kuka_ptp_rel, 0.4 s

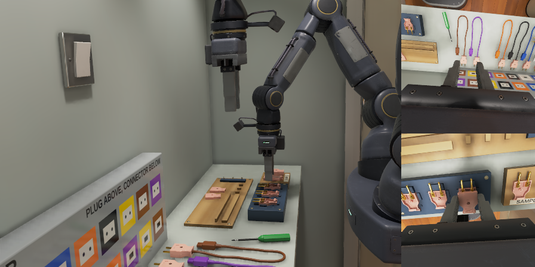R joints -10 31 5 118 -35 42 44, 384 -130 72, 0 0 -100, -1 -100 0, 35. L joints -15 7 -9 87 -19 88 7, 412 269 326, -1 0 -100, 0 100 0, 30. Torso joints 514. Base. Camera 269 1054 417, 25 -95 -18, -97 -25 -5

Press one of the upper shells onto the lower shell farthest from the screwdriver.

R: PTP_REL {A1 -0.50, A2 0.84, A3 -0.44, A4 0.37, A5 -1.05, A6 -0.95, A7 0.37}
R: GRIP(24.9)
